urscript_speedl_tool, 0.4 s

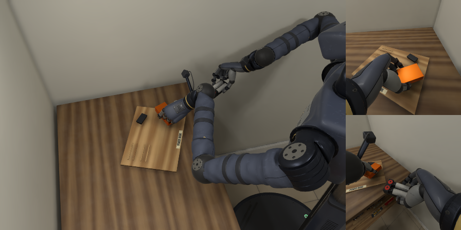R 176 1056 996, -38 86 -34, -68 -1 73, 25, tips 16 19 124, 15 73 125, 6 45 63, -11 43 56, -22 42 51. L -40 1135 918, -28 87 41, 82 0 57, 28, tips 15 -16 124, 15 -74 125, 6 -44 65, -10 -41 58, -22 -41 53. Base. Camera 1192, -1 78 63, 100 1 0

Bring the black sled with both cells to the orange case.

speedl(in_tool([0.042, 0.125, 0.149, 0.09, -0.23, -0.17]), a=5) # right
rq_move(229) # right
set_thumb([0.000, 0.000, 0.000]) # right
set_index([0.000, 0.000, 0.000]) # right
set_middle([0.000, 0.000, 0.000]) # right
set_ring([0.000, 0.000, 0.000]) # right
set_little([0.000, 0.000, 0.000]) # right
speedl(in_tool([0.005, -0.002, -0.003, -0.35, 0.01, 0.60]), a=5) # left
rq_move(219) # left
set_thumb([0.000, 0.000, 0.000]) # left
set_index([0.000, 0.000, 0.000]) # left
set_middle([0.000, -0.003, -0.004]) # left
set_ring([0.000, -0.002, -0.002]) # left
set_little([-0.001, -0.002, -0.005]) # left
set_base([0.000, 0.000, 0.000])
